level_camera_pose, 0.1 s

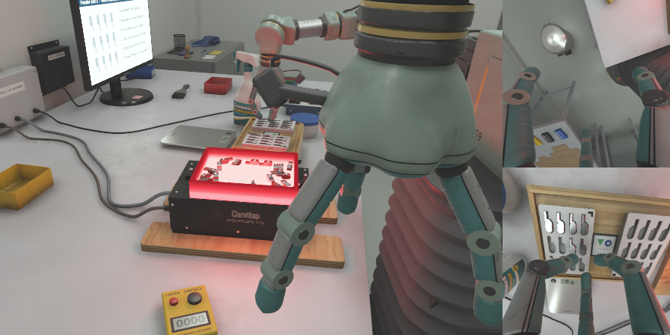R 58 387 1133, 0 100 -1, -60 -1 -80, 28, tips 0 -22 147, 19 11 147, -19 11 147. L 91 190 233, 0 100 0, 5 0 100, 142, tips 0 82 147, 71 -41 147, -71 -41 147. Base. Camera 517, 1 45 89, 100 -2 0
R515597533500600499440499420028t500500500i500500500m500500500 L523548308500600500505500600142t500500500i500500500m500500500 B500500500

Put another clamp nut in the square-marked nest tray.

R511595526500600499434499425029i501500500m499500500 L522548308
